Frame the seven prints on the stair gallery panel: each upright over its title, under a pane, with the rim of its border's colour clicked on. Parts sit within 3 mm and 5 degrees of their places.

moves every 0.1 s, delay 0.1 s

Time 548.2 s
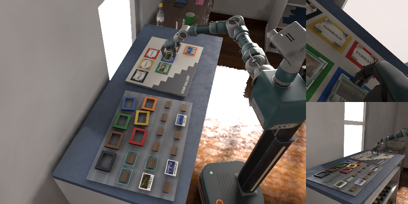C548 R534775607506600502406505535049t515512624i524576625m506576625r490543556l478542551e623693566

R500500497498500501500
R500501499496500501500
R499501499497500502500
R499500499499500502500
R500500499500500503500
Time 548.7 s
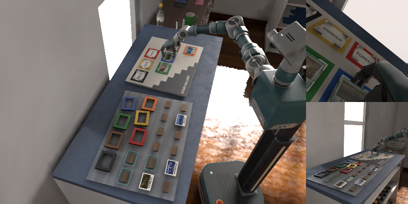C548 R533776607504600498406504535049t515512624i524575625m506576625r490543556l478542551e622694566

R501500499501500504500
hold
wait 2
Rt500508500i500496500m500497500
Rt500501500i500500501m500499500
Rt500499500i500501500m500501500
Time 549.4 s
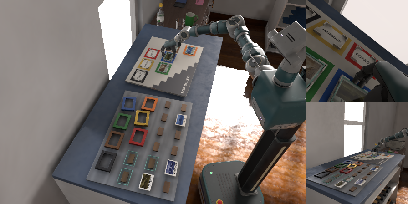C548 R533776607500600499406501535050t515510625i524575626m506576625r490543556l478542551e623693566

Rt500499500i500502500m500502500
Rt500499500i500503500m500503500
R501499498t500498500i500504500m500503500
Rt500493500i500513500m500512500r500498503l500499503
Rt500490500i499519499m500514500r500497504
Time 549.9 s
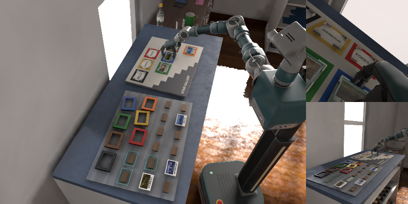C548 R533776607500600499406501535057t515507625i524579626m506579625r490543556l478542551e623693566

Rt500494500i499518498m500513500r500498507l501498506
Rt500499500i499505499m500509500l500499504
R501498498i500498500m500506500r500499503l500500503
R501494498i500495501r500500502l500500502
R501488497m500499500r500500502
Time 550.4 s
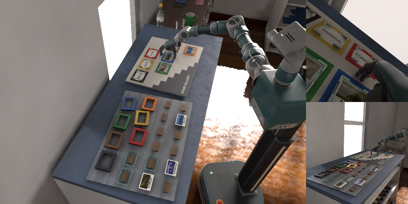C548 R533776607500600499406501535079t515501625i523594625m506596625r490540563l478540557e623693566

R501480490m500497500r500500502
R501476481m500496500l500500501
R501478467r500500501
R501485453500499500500
R500492446l501499501
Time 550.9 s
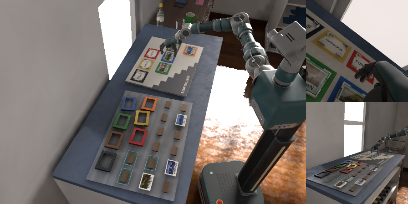C548 R533766597500600499406501534076t515501625i523592626m506592625r490540566l478540559e630686566

R500496445500499500500e506496500
R500499444
R500499444
R500500444500499500500
R500500444
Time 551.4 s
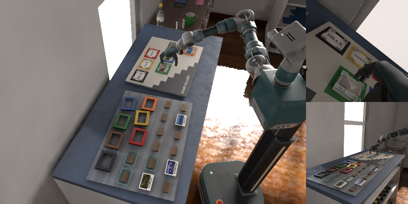C548 R533765567500600499405500533076t515501625i523592626m506592625r490540566l479539560e632684566

R500500444
R500500445500499500500
R500500445
R500499444
R500499444500499500500
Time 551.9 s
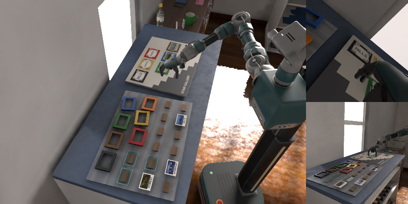C548 R532765537500600499405500531076t515501625i523592626m506592625r490540566l479539560e625690566

R500500444
R500500444500499500500
R500500444500499499500
R500499445
R500499444500499500500
